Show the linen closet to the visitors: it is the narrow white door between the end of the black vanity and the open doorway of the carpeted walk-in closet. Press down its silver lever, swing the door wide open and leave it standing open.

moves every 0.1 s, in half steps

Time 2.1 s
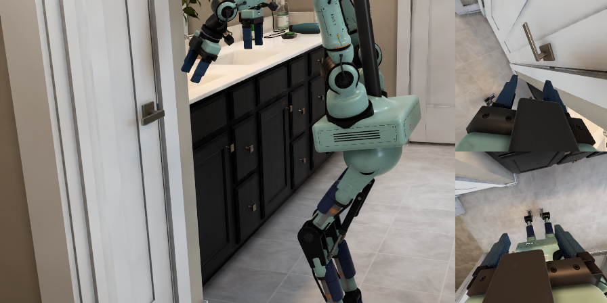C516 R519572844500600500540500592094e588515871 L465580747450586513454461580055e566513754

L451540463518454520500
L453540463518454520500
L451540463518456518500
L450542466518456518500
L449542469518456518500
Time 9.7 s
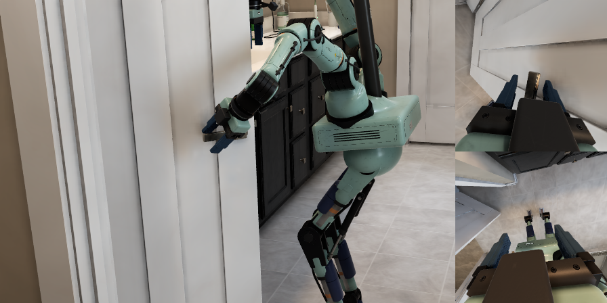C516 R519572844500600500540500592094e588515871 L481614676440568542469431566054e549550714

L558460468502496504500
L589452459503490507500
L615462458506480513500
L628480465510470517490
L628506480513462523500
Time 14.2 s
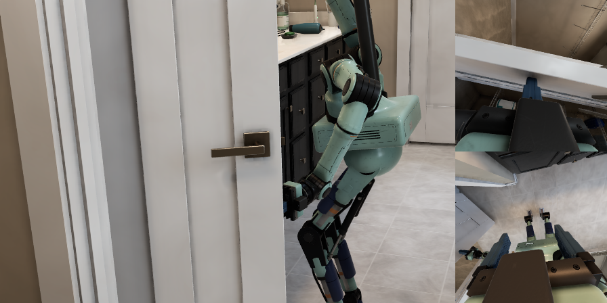C516 R519572844500600500540500592094e588515871 L516662656432507427496400494000e586590695

L517498361504482494500e500492500
L512498368502482495500
L506500375503484496500
L500500385503484496500
L494500392503486496500
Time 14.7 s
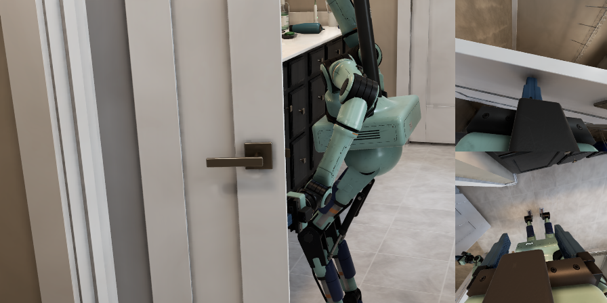C516 R519572844500600500540500592094e588515871 L518661630441510420494401492000e584590695

L493500401503486496500
L492500410501488497500
L490500420501490497500
L491502431501492497500e479530503
L491500444501492497500
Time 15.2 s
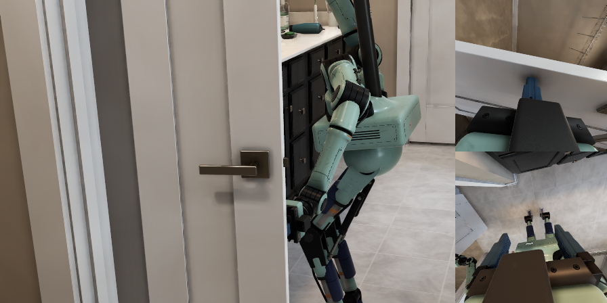C516 R519572844500600500540500592094e588515871 L516661613448512416493401491000e579594695

L493502459501494497500
L495500471
L496500482
hold
L498500496500498500500
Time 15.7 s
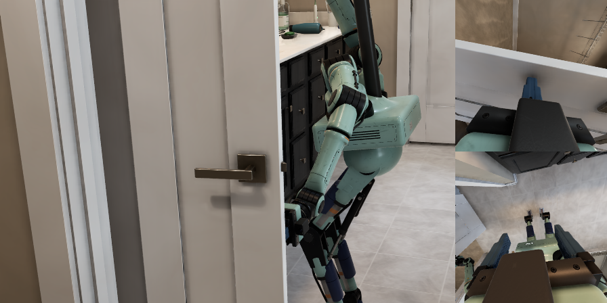C516 R519572844500600500540500592094e588515871 L515661608450512414492401490000e576598696

hold
hold
hold
hold
L507500514
L516498532500500500540
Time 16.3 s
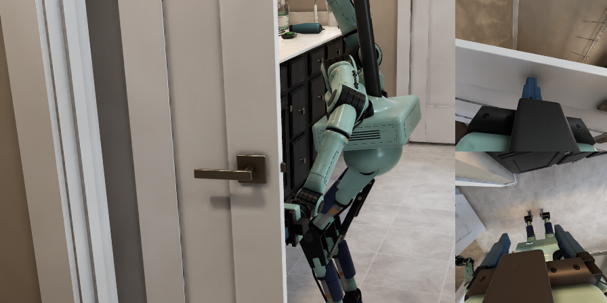C516 R519572844500600500540500592094e588515871 L515661608450512414492401490000e576597696

L529496564500500500540
L538492588500500500540e544450494
L543492604500500500540
L544492605500500500540
L538494588
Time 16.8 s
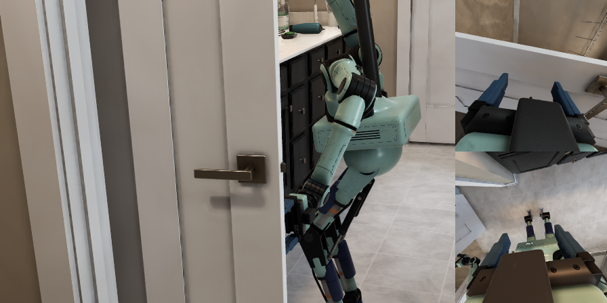C516 R519572844500600500540500592094e588515871 L522660624451513414492401490094e584588695

L529496564
L516498537
hold
hold
L501500502
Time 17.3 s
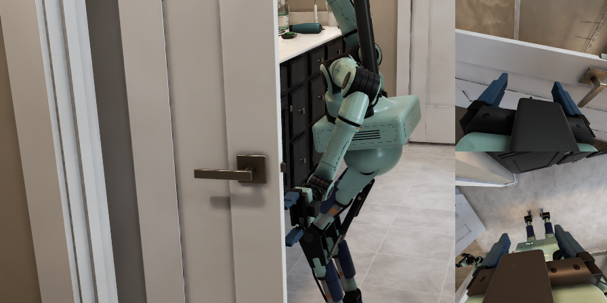C516 R519572844500600500540500592094e588515871 L526660633451513414492401490094e586585695

hold
hold
hold
hold
hold
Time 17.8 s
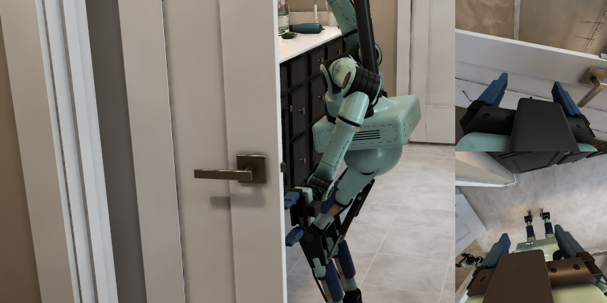C516 R519572844500600500540500592094e588515871 L526660633450513414492401490094e586585695

hold
hold
hold
hold
hold
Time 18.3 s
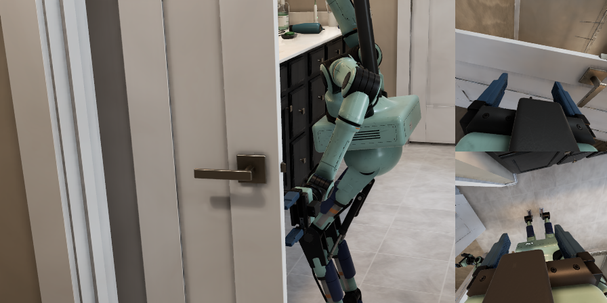C516 R519572844500600500540500592094e588515871 L526660633450513414492401490094e586585695

done
